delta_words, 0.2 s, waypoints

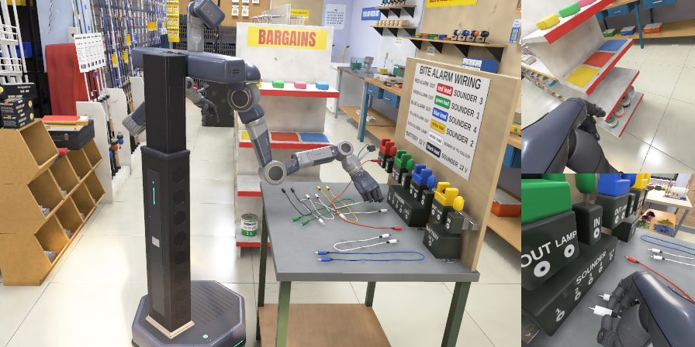R 486 632 1533, 48 87 12, 24 0 -97, 1, tips 18 35 106, 18 57 108, 6 44 68, -10 41 60, -21 40 55. L -227 480 2107, 22 97 -14, -52 0 -85, 72, tips 15 12 123, 15 -106 124, 6 -44 74, -10 -40 66, -21 -39 59. Base. Camera 661, 2 33 94, 100 -5 0

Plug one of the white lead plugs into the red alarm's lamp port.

R up 10 away 3 tipaway 0 close 1t501505498i501495497m500500500r500500500l501500501 L right 0t500500500i500500500m500500500r500500500l499500500 B500500500
